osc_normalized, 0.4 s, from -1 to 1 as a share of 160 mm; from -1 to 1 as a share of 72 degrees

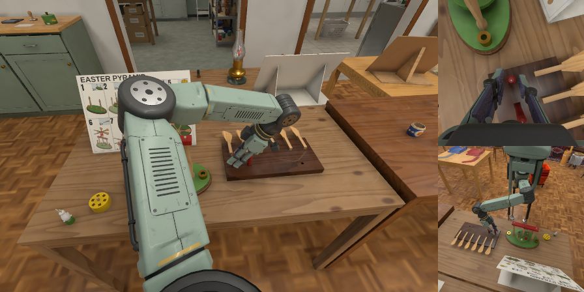R 710 -115 69, 13 48 -87, 97 -26 0, 28. Base. Camera 238 -8 591, 72 -7 -69, -10 -99 0

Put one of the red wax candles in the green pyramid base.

[0.007, 0.022, -0.037, 0.000, 0.000, 0.000, 1.00, 0.000, 0.000, 0.000]
